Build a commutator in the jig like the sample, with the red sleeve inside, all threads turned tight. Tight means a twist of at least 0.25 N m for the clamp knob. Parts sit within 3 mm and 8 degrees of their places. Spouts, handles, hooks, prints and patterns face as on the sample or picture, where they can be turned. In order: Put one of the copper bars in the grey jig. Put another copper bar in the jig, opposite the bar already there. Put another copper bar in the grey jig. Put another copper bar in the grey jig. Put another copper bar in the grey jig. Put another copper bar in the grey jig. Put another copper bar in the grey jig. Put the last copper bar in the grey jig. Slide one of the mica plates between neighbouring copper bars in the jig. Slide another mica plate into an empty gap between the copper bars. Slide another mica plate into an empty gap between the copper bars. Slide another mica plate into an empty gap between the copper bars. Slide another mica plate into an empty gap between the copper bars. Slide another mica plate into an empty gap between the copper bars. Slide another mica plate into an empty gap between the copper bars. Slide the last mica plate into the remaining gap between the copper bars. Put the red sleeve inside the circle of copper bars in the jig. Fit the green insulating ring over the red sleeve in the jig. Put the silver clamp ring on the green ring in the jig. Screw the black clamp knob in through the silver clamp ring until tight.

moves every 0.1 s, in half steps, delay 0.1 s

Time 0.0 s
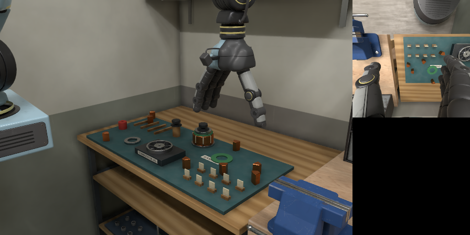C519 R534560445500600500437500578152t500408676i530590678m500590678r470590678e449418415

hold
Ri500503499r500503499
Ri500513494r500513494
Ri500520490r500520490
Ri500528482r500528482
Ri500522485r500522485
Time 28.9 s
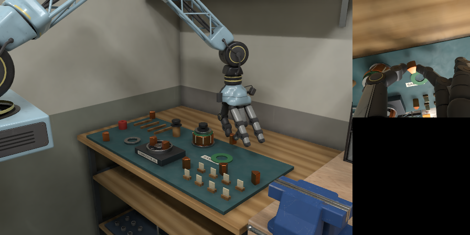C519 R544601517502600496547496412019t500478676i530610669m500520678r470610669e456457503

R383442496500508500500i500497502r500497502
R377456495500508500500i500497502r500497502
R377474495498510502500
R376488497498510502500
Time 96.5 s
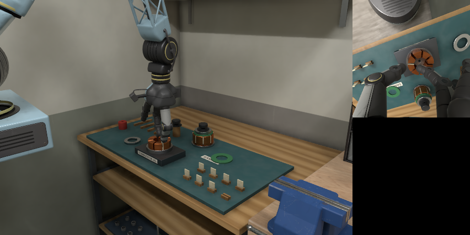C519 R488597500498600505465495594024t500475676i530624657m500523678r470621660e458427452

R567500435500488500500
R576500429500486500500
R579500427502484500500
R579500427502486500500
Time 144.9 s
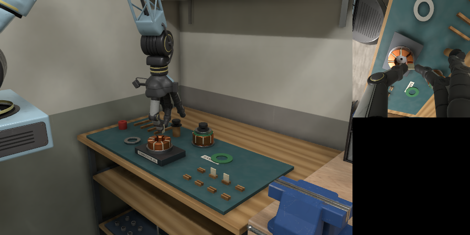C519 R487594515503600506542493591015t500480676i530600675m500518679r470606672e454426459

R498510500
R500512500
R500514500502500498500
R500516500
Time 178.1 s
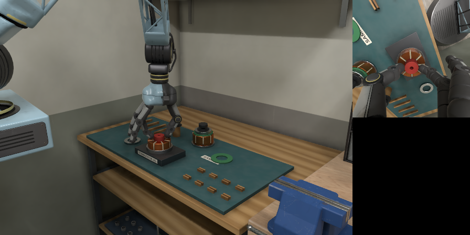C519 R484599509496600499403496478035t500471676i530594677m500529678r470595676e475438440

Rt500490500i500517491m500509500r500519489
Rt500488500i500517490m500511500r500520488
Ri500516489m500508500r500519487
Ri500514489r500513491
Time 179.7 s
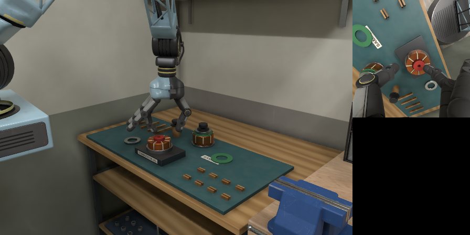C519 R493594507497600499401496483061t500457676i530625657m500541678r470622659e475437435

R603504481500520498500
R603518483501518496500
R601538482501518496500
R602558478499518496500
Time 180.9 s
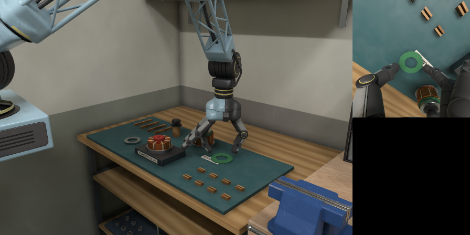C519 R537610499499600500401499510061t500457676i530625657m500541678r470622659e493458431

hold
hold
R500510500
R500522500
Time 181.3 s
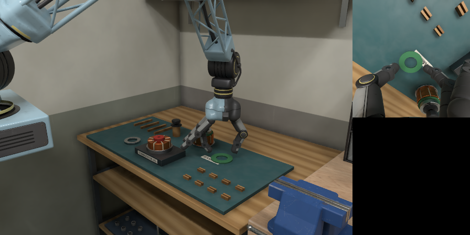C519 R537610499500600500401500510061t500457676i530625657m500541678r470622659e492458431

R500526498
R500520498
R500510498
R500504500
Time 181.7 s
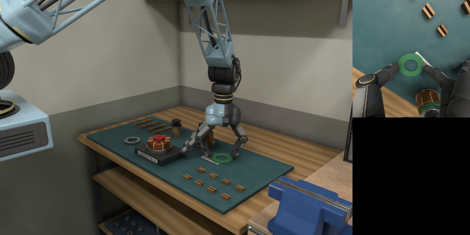C519 R537614499500600500401500510061t500457676i530625657m500541678r470622659e494461433

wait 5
Rt500503500m500496500
Rt500505500m500495500
Rm500495500
Rt500505500m500495500
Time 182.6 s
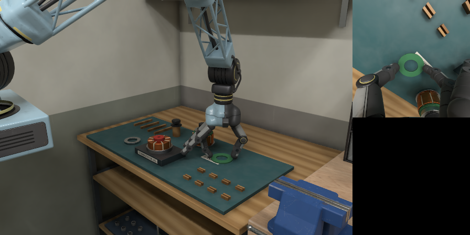C519 R537615499500600500401500510056t500459676i530625657m500538678r470622659e494461433

Rt500505500m500495500
Rt500505500m500494500
Rt500505500m500495500
Rt500505500m500494500
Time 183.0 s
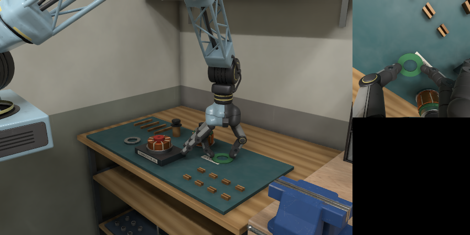C519 R537614499500600500401500510045t500465676i530625657m500533679r470622659e494461433

Rt500501500m500498500
Rt500505499i500499501m500492498r500501499
Rt500508498i500495505m500486496r500497502
Rt500511497i500491508m500483495r500493506
Ri500491507r500492506
R500500500i500492506r500494504
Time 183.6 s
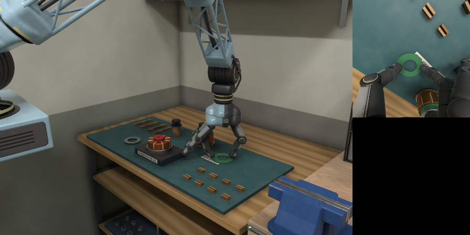C519 R537614499500600500401500510045t500465676i530619662m500533679r470615665e494461432

R500498500i500492506r500495504
R500496500i500492505r500493504
R500486500i500492505r500493505
R500472500
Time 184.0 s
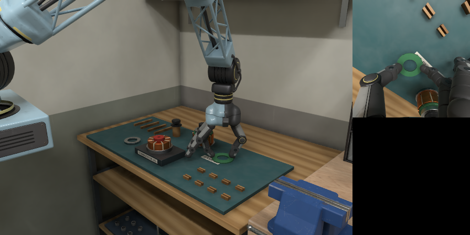C519 R537613499500600500401500510045t500465676i530607670m500533679r470607671e494460432

R487456502i500493504r500496502e482472486
R464442506i500493504r500502499e470456488
R437432513500498500500
R411428518500496500500i500496502r500500499
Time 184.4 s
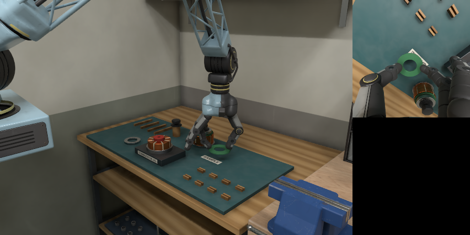C519 R533604499500600500401500510045t500465676i530601674m500533679r470606672e490455430

R399436520r500501499
R397452519500496502500
R397472519500496502500i500498501
R397488519500496502500
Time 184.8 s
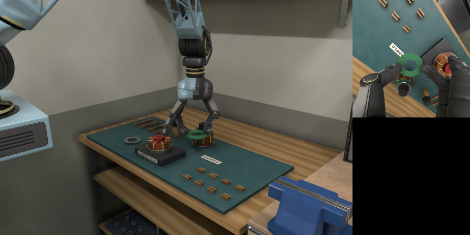C519 R512593503500600500400500507045t500465676i530598675m500533679r470603674e478440432

R397496519500496502500
R397500519500496502500
R409506518
R430514513500498502500
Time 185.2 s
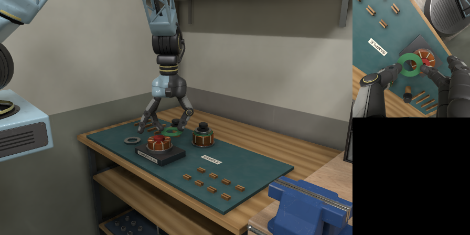C519 R489592507500600500400500505045t500465676i530597676m500533679r470603673e468432440

R458516506
R481510503
hold
hold
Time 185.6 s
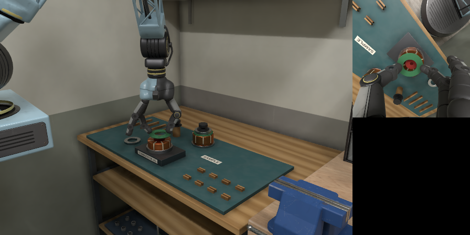C519 R484594508500600500400500504045t500465676i530597676m500533679r470603673e467432443

hold
hold
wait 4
R498502500
R496504499
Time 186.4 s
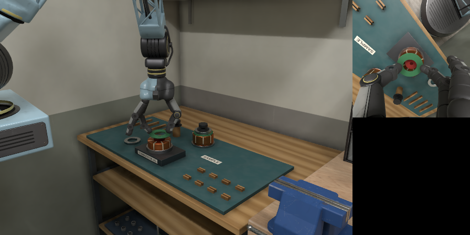C519 R484594508499600500400499504045t500465676i530597676m500533679r470603673e467432442

R494506499
R496506499
R498506500
R498508500
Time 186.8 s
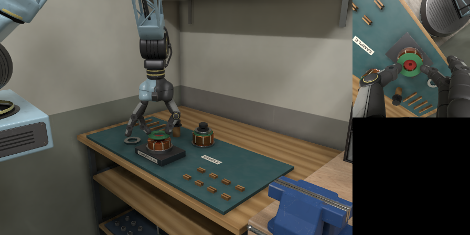C519 R483596508499600500400499505045t500465676i530597676m500533679r470603673e468432443

R498508500
R500510500
R500508500
R500508500
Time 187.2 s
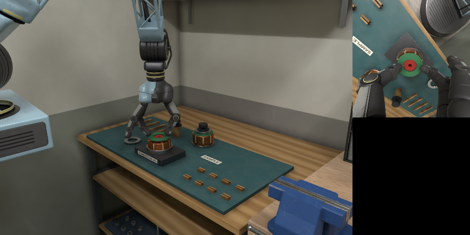C519 R483597508499600500400499504045t500465676i530597676m500533679r470603673e468433444

R500504502
R502504502
hold
hold
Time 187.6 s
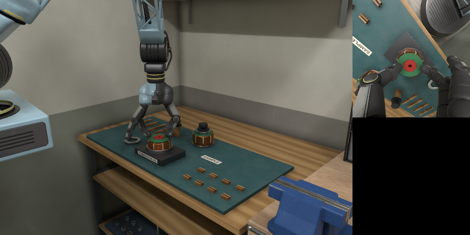C519 R483599509499600500400499504045t500465676i530597676m500533679r470603673e469434445

hold
Rt500510497m500484495
Rt500507498i500507496m500489497r500510494
Rt500500499i500519488m500498498r500517488
Rt500495500i500521487m500505500r500514490
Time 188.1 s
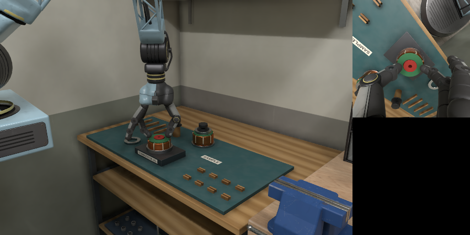C519 R483599508499600500400499504045t500464676i530603672m500533678r470609670e469434445

Rt500495500i500518488m500506500r500515487
Rt500495500i500513490m500507500r500509492
Rm500503500
hold
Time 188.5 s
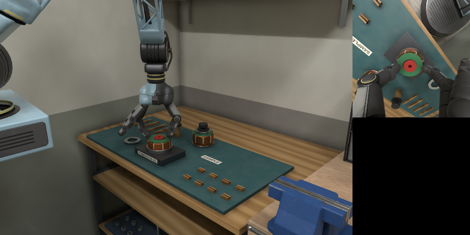C519 R483599508499600500400499504056t500460676i530623659m500539678r470623658e469434445

R500498500
R500486500
R498474502
R483474517
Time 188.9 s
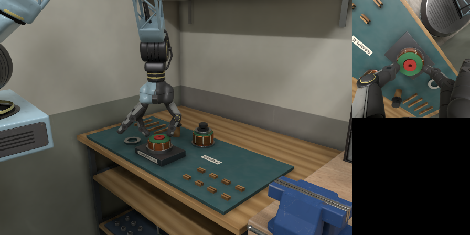C519 R483596509500600500400500505057t500459676i530624658m500539678r470624657e468432444

R466486538500502500500
R450504560e493504550
R438516572500504500500e495512568
R433522577500504500500e493518578
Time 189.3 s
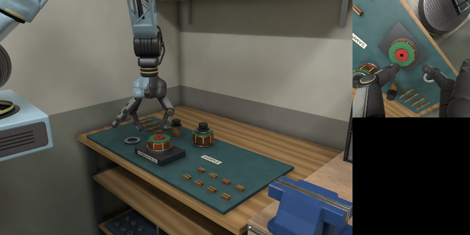C519 R476595517500600500400500506057t500459676i530624658m500539678r470624657e466432449

R430526578500504500500
R430538578500504500500
R433550575500504500500
R448550561
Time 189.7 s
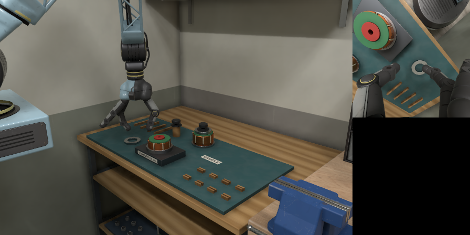C519 R460603535500600500400500510057t500459676i530624658m500539678r470624657e463438471

R464540542
R480522521
hold
hold
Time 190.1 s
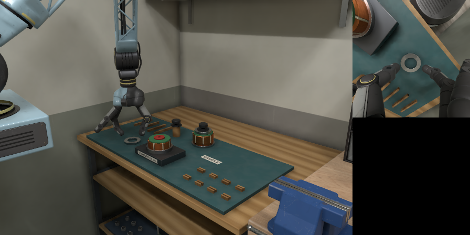C519 R455609541500600500400500510057t500459676i530624658m500539678r470624657e462442480

hold
R502500498500502500500
R500500500
hold
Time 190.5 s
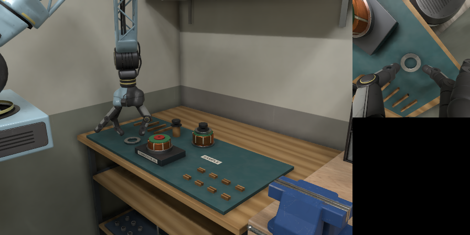C519 R455609541500600500401500511057t500459676i530624658m500539678r470624657e462442480

hold
hold
R502510498
R502522498
R502526498
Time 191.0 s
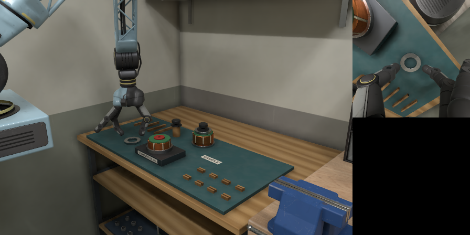C519 R455609540500600500401500511057t500459676i530624658m500539678r470624657e462442480

R502520500
R500510500
hold
hold
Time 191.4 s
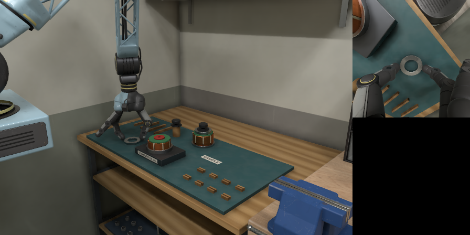C519 R455614540500600500401500511057t500459676i530624658m500539678r470624657e463445483

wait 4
Rt500504500m500496500
Rt500505500m500495500
Rt500505500m500495500
Rt500505500m500495500
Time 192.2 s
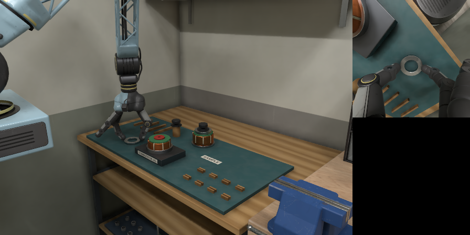C519 R455614540500600500401500511050t500462676i530624658m500535678r470624657e463445483

Rt500505500m500495500
Rt500505500m500495500
Rt500505500m500495500
Rt500505500m500500499
Rt500505500m500501500
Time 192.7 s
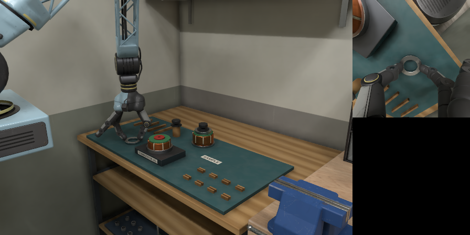C519 R455613540500600500401500511039t500468676i530624658m500531678r470624657e463445483

Rt500501500
Rt500504499i500499500m500490498r500499501
Rt500509497i500496504m500481495r500493506
Rt500514495i500492507m500475492
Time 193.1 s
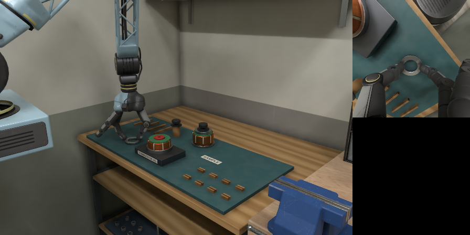C519 R455614540500600500401500511038t500470676i530622659m500531678r470624658e463445483

Ri500492507r500492506
Ri500491507r500492506
R500498500i500492505r500492506
R500496500i500495503r500492505
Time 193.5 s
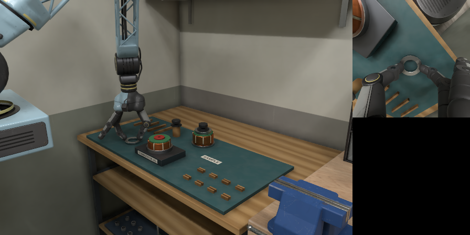C519 R455614540500600500401500511038t500470676i530612667m500531678r470614665e463445483

R500494500r500492505
R500486498i500493504r500492505
R500472500i500492504r500492505
R508456489i500493504r500492505
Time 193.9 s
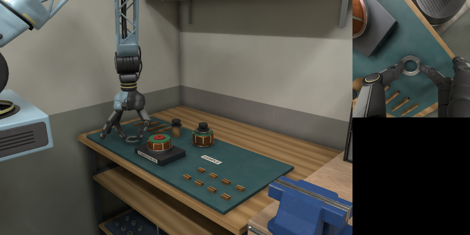C519 R455612540500600500401500511038t500470676i530606671m500531678r470605671e463444482

R525440474500498500500i500494503r500494503
R544432451i500494503
R557430435500496500500
R563438426500496500500r500498501
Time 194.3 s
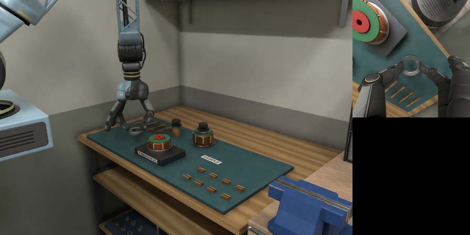C519 R461600534500600500400500509038t500470676i530598675m500531678r470597675e462437470

R569452423500496500500
R570470422500496502500
R570486422500496500500
R562502430500496500500e520502439
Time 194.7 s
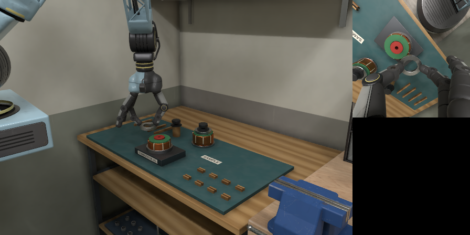C519 R477591516500600500400500506038t500470676i530596676m500531678r470596676e463430447

R549514446e524510460
R531518467500498500500e520512479
R515510486
hold
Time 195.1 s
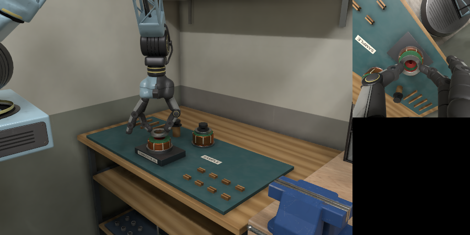C519 R484594508500600501400500504038t500470676i530596676m500531678r470596676e467431441

hold
hold
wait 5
R498502500
R498504500
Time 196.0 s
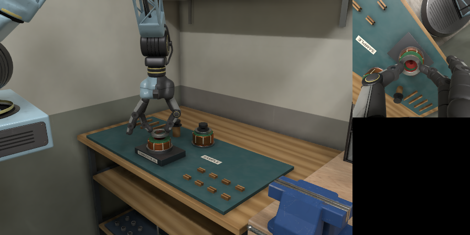C519 R484594508500600500400500504038t500470676i530596676m500531678r470596676e467431442

R496506499500500502500
R498506500
R498506498
R500506500
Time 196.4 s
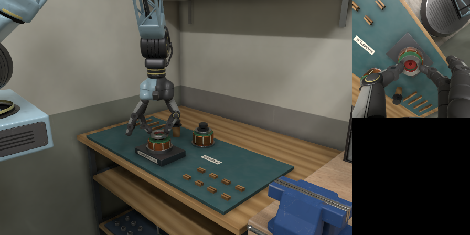C519 R484595508499600500400499504038t500470676i530596676m500531678r470596676e468432442

R498506500
hold
R498502500
R500502500
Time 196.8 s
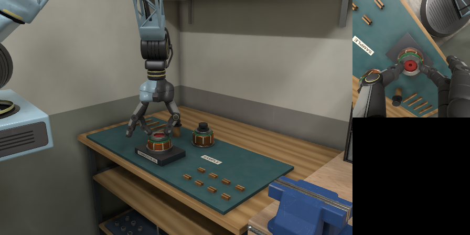C519 R483596508499600500400499504038t500470676i530596676m500531678r470596676e469433443

hold
R500500500
hold
hold
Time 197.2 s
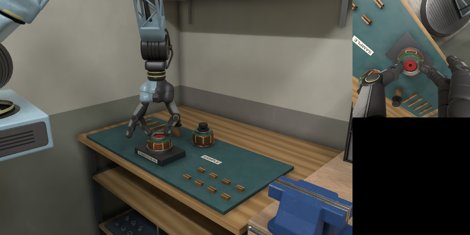C519 R483596508499600500400499504038t500470676i530596676m500531678r470596676e469433443

hold
R500500500t500513496i500501499m500478493r500502499
Rt500506498i500513493m500488497r500513492
Rt500498499i500517490m500498499r500519489
Rt500495500i500521487m500502500r500524484
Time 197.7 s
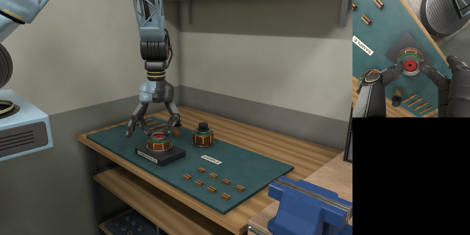C519 R483597508499600500400499504038t500470676i530598675m500531678r470599675e469433443

Rt500495500i500517488m500503500r500518487
Ri500513490m500504500r500511491
Rm500502500
Rt500499500
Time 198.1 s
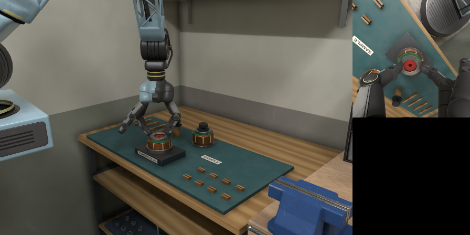C519 R483596508499600500400499504044t500465676i530621660m500533678r470622659e469433443

R500488500
R500468498i500501499
R500462498
R498476498
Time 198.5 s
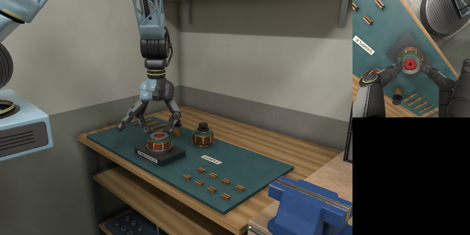C519 R483594508499600500400499504046t500465676i530624657m500533678r470624657e467431441

R505494515500496500500
R513502541500492500500
R521502571500486500500
R529500593500480500500
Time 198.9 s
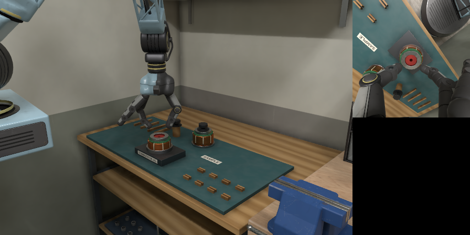C519 R485591513499600500400499500046t500465676i530625657m500533678r470624657e469433443

R535500608500478500500
R538500613500478498500
R536500613500478498500
R536500613500476498500
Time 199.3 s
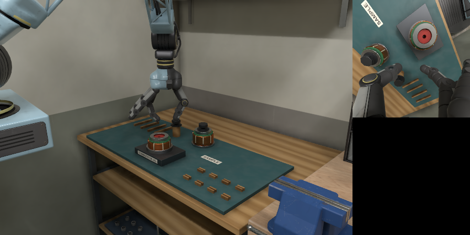C519 R492591535499600500401499485046t500464676i530625657m500533678r470624657e477444454

R532510600500480498500
R524526576502484498500
R514530545502490498500
R507516518
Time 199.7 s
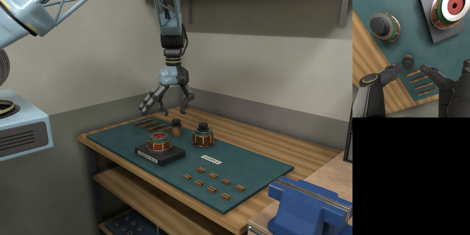C519 R497593552499600499404499473046t500464676i530625657m500533678r470624657e482452463

hold
hold
hold
hold
